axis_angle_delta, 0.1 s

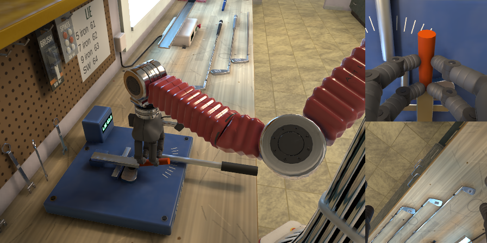R 471 15 479, 0 0 -100, 0 100 0, 126, tips 18 -74 147, 18 74 147, -18 74 147, -18 -74 147. L 319 638 101, 0 0 -100, -75 66 0, 10, tips 18 12 146, 18 -14 147, -18 -8 146, -18 9 146. Camera -190 850 639, 68 -41 -60, -50 -86 2

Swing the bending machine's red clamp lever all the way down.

right position: 0.0 0.0 0.0
left position: -0.2 -0.2 1.0; rotation: 0.90 -0.33 0.28 0.1; gripper: 0.3; thumb: 0.0 -0.2 0.0; index: 0.0 0.2 -0.1; ring: 0.0 -0.1 -0.1
